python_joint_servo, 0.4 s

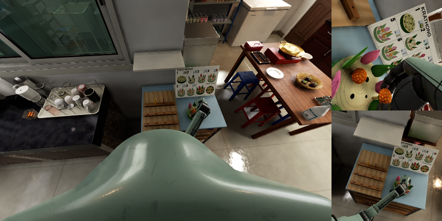R joints 38 14 82 11 -51 -59, 589 -372 106, 6 -50 -87, 99 13 -1, 31, tips 19 30 148, 31 79 150, 8 81 150, -14 49 74. Torso joints 789. Camera 97 -6 952, 50 -4 -86, -8 -100 0
arm.servo_j([0.659, 0.236, 1.440, 0.187, -0.892, -1.031])
arm.gripper.move(0.031)
arm.move_thumb(0.019, 0.030, 0.148)
arm.move_index(0.031, 0.079, 0.150)
arm.move_middle(0.008, 0.081, 0.150)
arm.move_ring(-0.014, 0.049, 0.074)
torso.move(0.789)

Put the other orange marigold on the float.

arm.servo_j([0.657, 0.235, 1.435, 0.186, -0.883, -1.032])
arm.gripper.move(0.016)
arm.move_thumb(0.020, 0.034, 0.148)
arm.move_index(0.030, 0.077, 0.150)
arm.move_middle(0.008, 0.080, 0.149)
